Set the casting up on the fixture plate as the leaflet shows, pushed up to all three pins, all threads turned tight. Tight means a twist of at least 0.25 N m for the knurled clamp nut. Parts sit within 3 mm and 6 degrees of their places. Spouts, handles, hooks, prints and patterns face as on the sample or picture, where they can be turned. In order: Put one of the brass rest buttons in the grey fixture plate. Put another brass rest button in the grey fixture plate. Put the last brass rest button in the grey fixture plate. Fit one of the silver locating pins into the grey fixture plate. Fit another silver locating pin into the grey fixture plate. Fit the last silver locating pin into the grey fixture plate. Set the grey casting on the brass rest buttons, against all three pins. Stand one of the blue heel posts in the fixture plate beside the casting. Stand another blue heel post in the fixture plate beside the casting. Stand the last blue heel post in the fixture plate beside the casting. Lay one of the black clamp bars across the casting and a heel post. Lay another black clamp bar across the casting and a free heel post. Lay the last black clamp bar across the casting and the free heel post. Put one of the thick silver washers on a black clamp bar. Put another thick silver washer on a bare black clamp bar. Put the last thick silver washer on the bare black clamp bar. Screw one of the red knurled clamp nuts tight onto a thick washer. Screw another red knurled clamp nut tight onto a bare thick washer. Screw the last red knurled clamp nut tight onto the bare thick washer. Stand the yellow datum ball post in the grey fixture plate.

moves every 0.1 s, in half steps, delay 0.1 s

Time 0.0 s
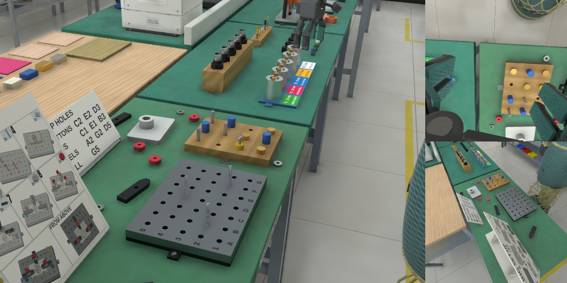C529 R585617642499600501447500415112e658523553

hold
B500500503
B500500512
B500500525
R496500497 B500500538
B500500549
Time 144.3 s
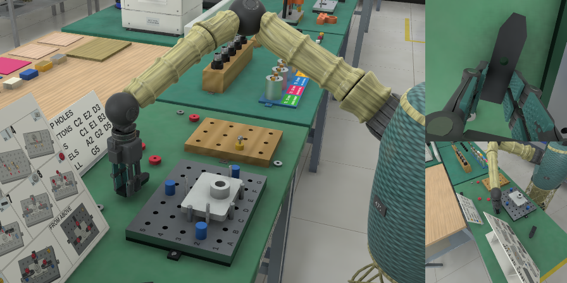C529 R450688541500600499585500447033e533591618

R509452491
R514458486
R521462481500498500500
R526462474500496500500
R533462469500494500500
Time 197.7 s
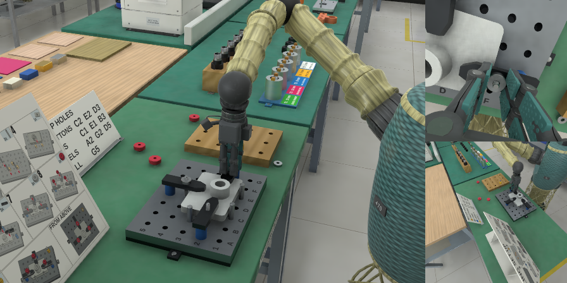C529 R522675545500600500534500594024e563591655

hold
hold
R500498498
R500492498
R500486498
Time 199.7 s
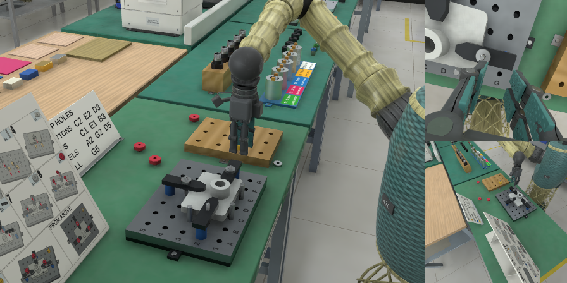C529 R532660553500600500538500593036e579587659

B453501470
R496502497 B463501476
B478500486
R494502497
hold
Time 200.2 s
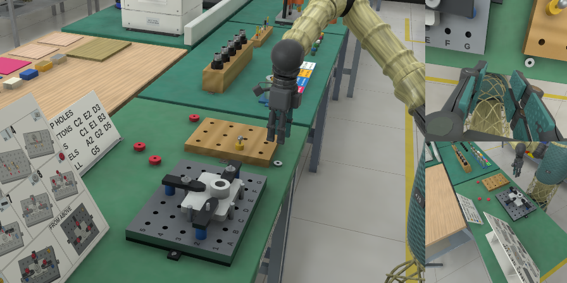C529 R556660566499600499545501589036e614587669

hold
hold
hold
hold
hold
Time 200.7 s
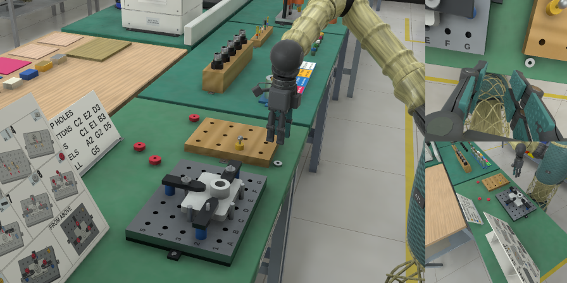C529 R555660566500600500545501589036e615587669

hold
hold
R505510509500498500508
R511522522
R520538542500492500500
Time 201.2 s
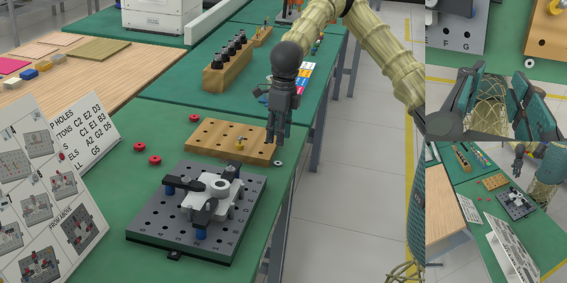C529 R556662567500600500544500590045e615588670

R524550554500488500500
R528562563500486500500
R528566563500484500500
R526562553502484500500
R520554540502488500500e531558531
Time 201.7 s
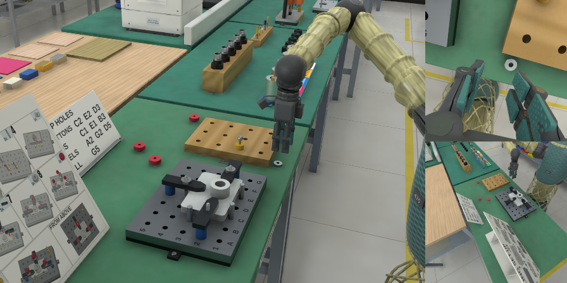C529 R563677582500600499533501594044e626604682

R512544524e521542522
R506534513500498500500e510528512
R503518505
hold
hold
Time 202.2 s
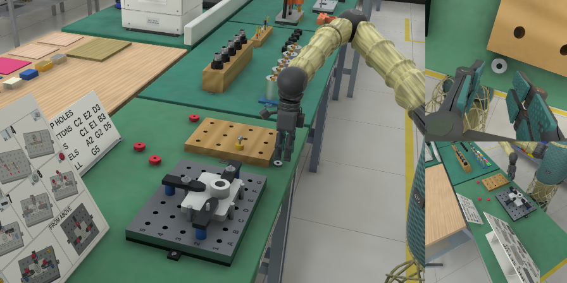C529 R565686588500600499529501596044e631614687

hold
hold
R500508500
R500520500502500498500
R500530500
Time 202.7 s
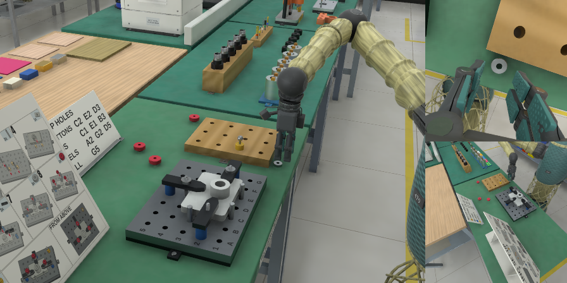C529 R565688588500600500529500596044e631614687

R500536500500500500500
R502532498
R500522500
R500512498
R500504498
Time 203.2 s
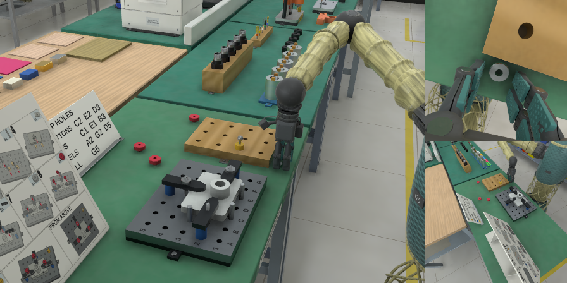C529 R565695588500600500529500596044e629615687

hold
R500498500500500500474
R500500500
hold
hold
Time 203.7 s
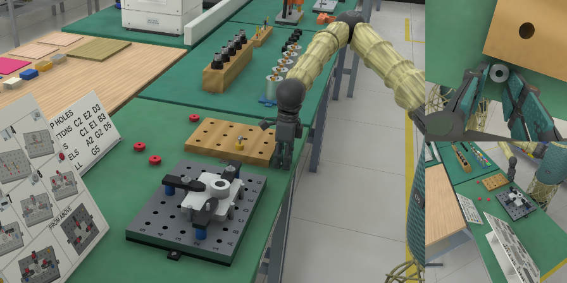C529 R565695588500600500529500596026e629615687

hold
R500500498
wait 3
R500498500
R500494500
R500482498
R500468498
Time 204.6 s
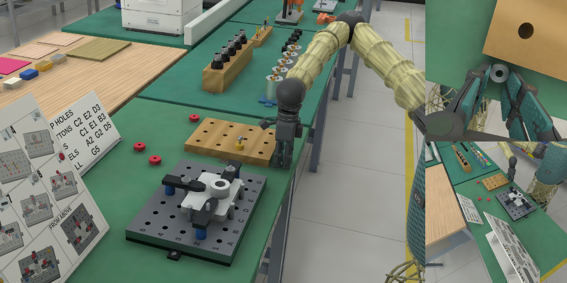C529 R565695588500600500529500596026e629615687

R500460498
R499458496
R496462489
R489466482e483482489
R484468473e473472481
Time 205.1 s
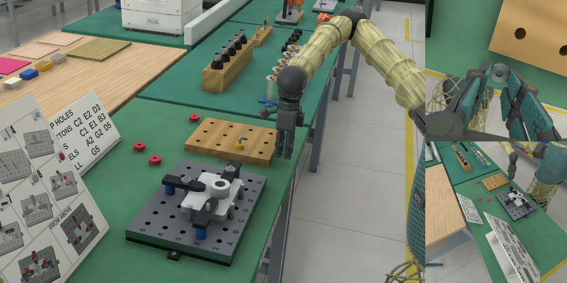C529 R564684586500600500529500596026e630612686

R479470466
R472468457
R470468449
R463470439
R460474433
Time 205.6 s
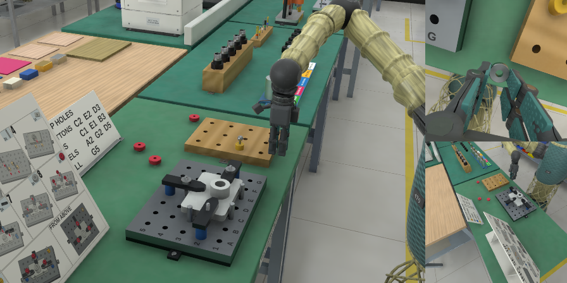C529 R557676575501600500529500596026e620600678

R453474426e431450434
R450472417e428452428
R445472412e427454422
R445476410e430458418
R445478410e434464417
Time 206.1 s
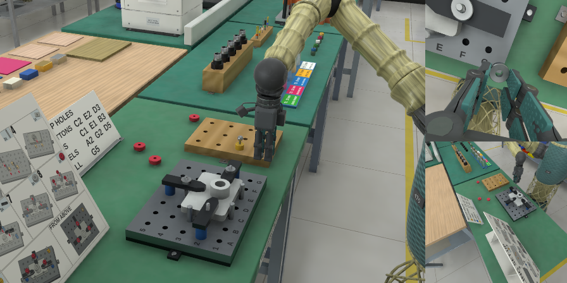C529 R544669554501600501529499596026e601586659

R445478410e437470415
R443480410e438476415
R443482410e443480414
R445484412e447486415
R447484415e450490417
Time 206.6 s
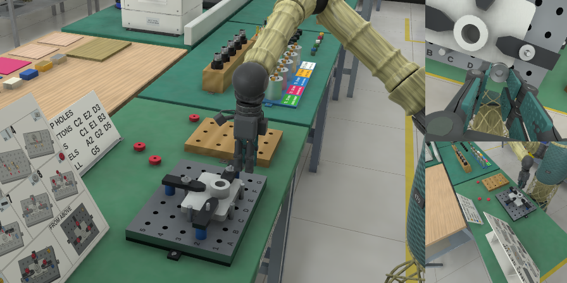C529 R529663530501600500529499596026e583577635

R448488421e456494420
R453492426e461498427
R460496435e466502436
R464500446e470504445
R471506455e475506454
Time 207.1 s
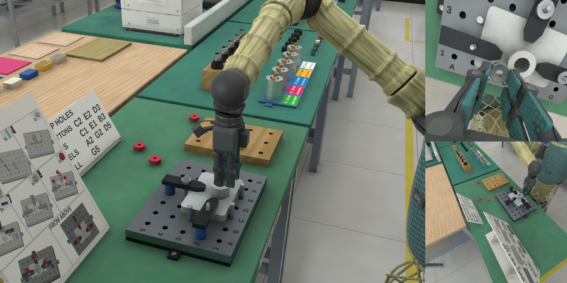C529 R516661509501600500529499596026e571576614

R474508459e478508458
R479512466
R482516473
R489520482
R496520489
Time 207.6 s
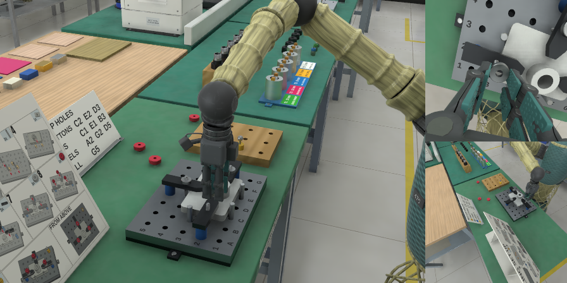C529 R510665500501600500529500596026e566578603

R499512496
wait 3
R500500500
hold
R502500500
R502500500
hold
R500500500
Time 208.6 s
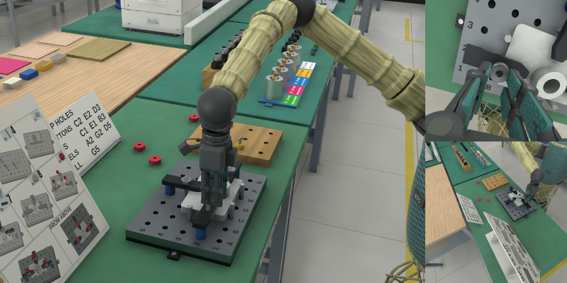C529 R510667499500600500529500596026e564579602

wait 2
R502500502
hold
R502502502
R500504500
R500508500
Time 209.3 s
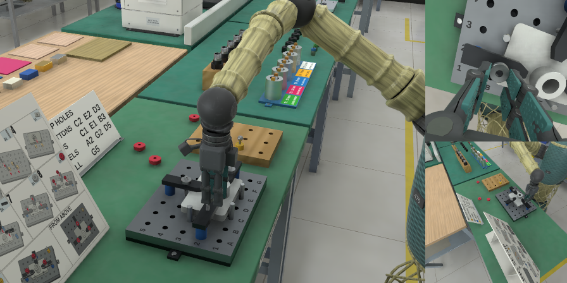C529 R510667500500600500529500596026e565579602

R500510500
R500510500
R500508498
R500510498
R502510500
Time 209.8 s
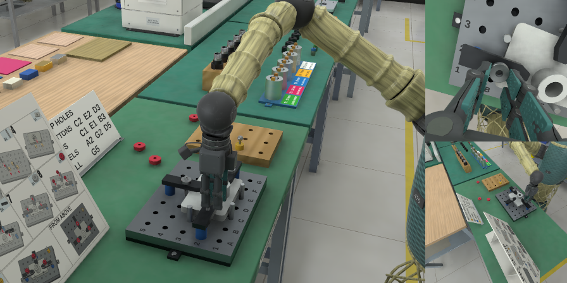C529 R510670500500600500529500596026e564580602

R502510500
R500508500
R500508498e494510501
R500508498
R500510500
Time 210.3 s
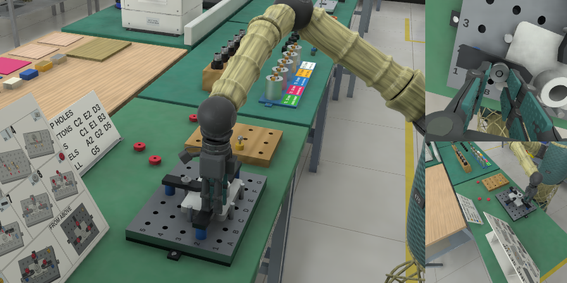C529 R510673499500600500529500596026e563582602

R500510500
R500510500
R500508500
hold
hold
R500502500500500500510
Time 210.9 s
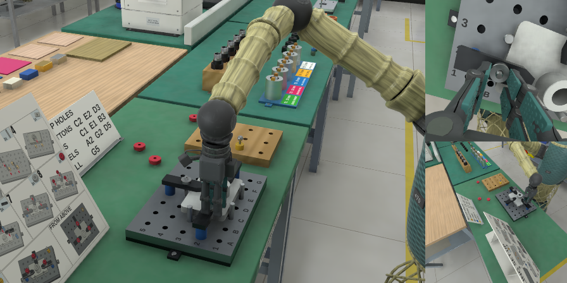C529 R510675500500600500529500596026e562583602

R500500500
hold
hold
R502490498
R502482500
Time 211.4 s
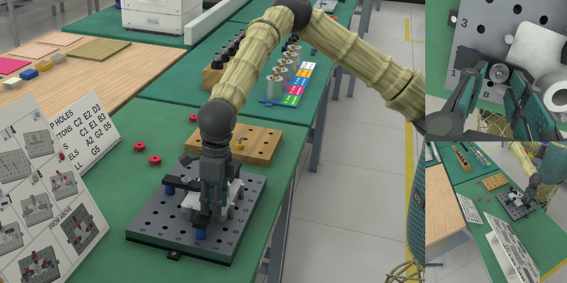C529 R510675500500600500529500596036e562583602

R500474502
R499470508
R497474518
R498480528500500500518
R497486542e512502536
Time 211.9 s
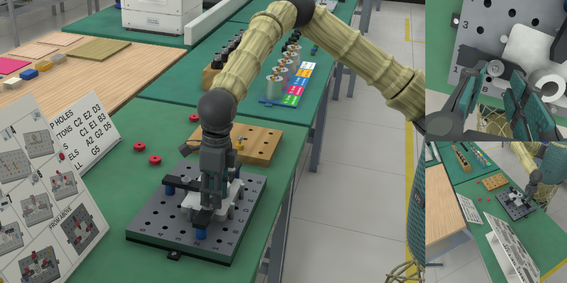C529 R510668502500600500529500596036e565580604

R496490554e515506545
R493494568e520506554
R492496578e523506560
R490498590e526510567
R490500600e531514574
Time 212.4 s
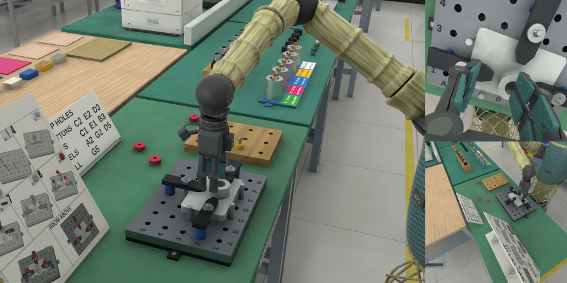C529 R508666517500600500529500596054e570581617

R489504606e533518574
R489506608e535520574
R489508608e537522573
R489510610e540522569
R489510610e540524565
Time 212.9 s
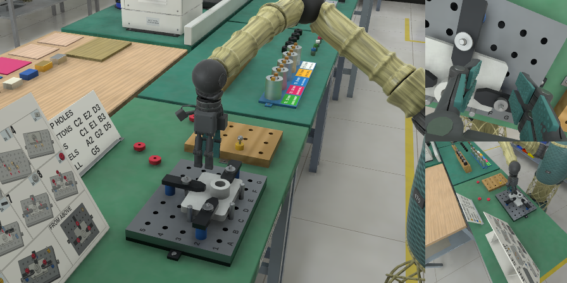C529 R505667546500600500529500596054e579586638

R489510608e539524561
R489510608e539526559
R487510605e538526555
R489512610e538528553
R489510608e539528549
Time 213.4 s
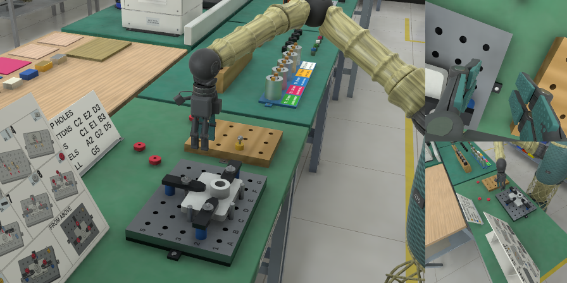C529 R502670576500600500529500596054e590593655

R489510608e538528544
R489510606e534528540
R487508607e535526538
R487508607e533526536
R489510608e531524531
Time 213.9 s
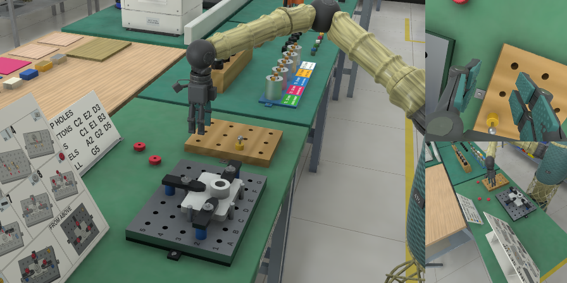C529 R499673606500600500529500596054e601601668

R489512608e528526529
R487512605e525524524
R487512605e521524522
R490514604
R491518598
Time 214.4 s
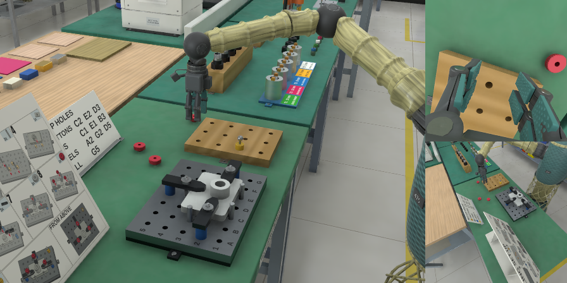C529 R495677636500600500529500596054e609608675

R490520588
R490520575
R492520562e505522509
R496522548e499518506
R497522530e499514504
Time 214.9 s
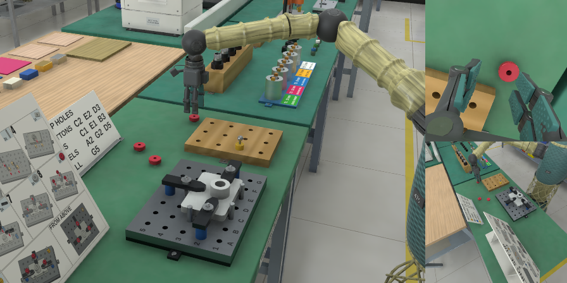C529 R493682659500600500529500596054e611613678

R498518514e500508502
R499510504
R500500498500500500500
hold
hold
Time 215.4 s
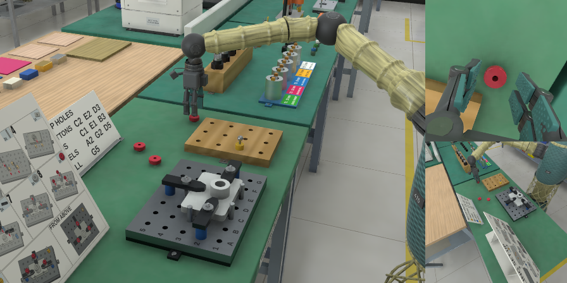C529 R493687664500600500529500596054e611615679

hold
hold
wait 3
R505504497
R507514495
R505526497
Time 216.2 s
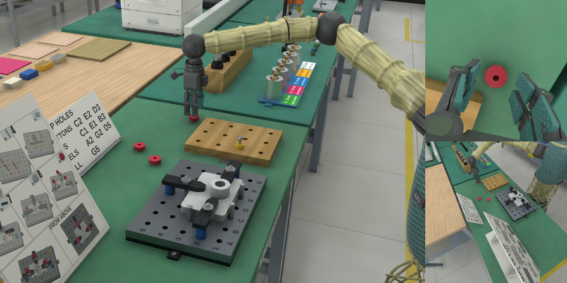C529 R493688664500600500529500596054e611615679

R502532498
R502528498
R502520498
R503508496
hold
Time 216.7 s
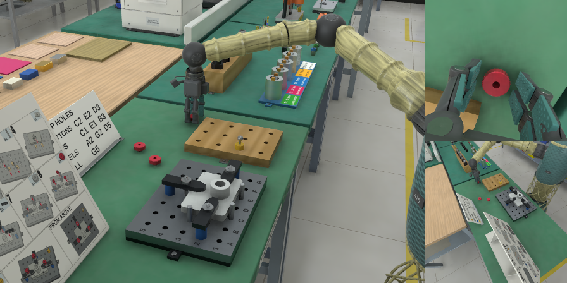C529 R494695664500600500529500596054e611617679

R500498498
R500498500500500500474
hold
hold
hold
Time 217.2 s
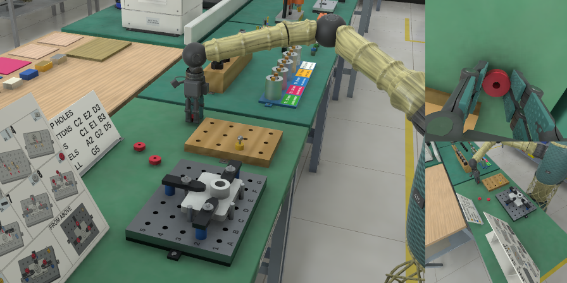C529 R494695664500600500529500596034e611617679

R500500498
hold
R500498498
R500496498
R500492498
R500482498
R501470496
R504466488
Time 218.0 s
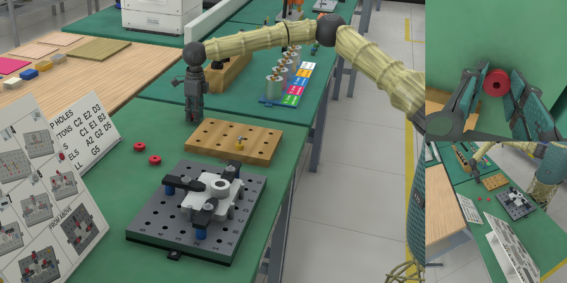C529 R493693664500600500529500596034e611616679

R505468479500498500500
R510468465500496500500
R511468453500494500500e506494501
R515472442500488500500
R517474432500484500500
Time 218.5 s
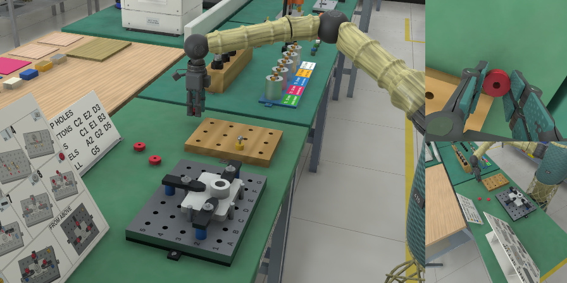C529 R495685657500600500526500596034e613613679

R519472418500478500500
R523472406500474498500
R526472401500472498500e491484491
R526474397498470500500e489488490
R527478395498470500500e486486488
